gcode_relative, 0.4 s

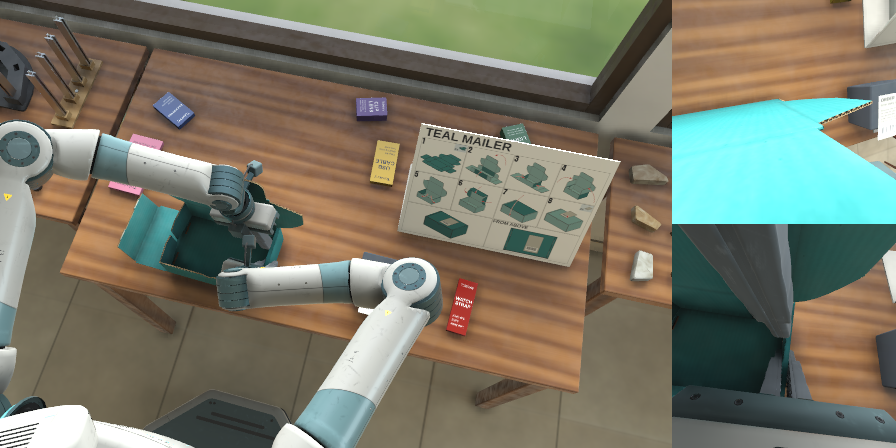R 546 -59 38, 48 -1 -88, -3 -100 0, 8. L 576 -48 109, -1 -21 -98, -2 -98 21, 0. Base. Camera 175 -322 1368, 36 10 -93, 26 -97 0

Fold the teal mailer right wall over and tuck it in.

T1 G91 G1 X-0.2 Y0.4 Z0.0 A-0.1 B0.0 C0.0 S7.7
T2 G91 G1 X-0.2 Y0.4 Z-16.5 A-0.4 B-0.3 C0.3 S0.0
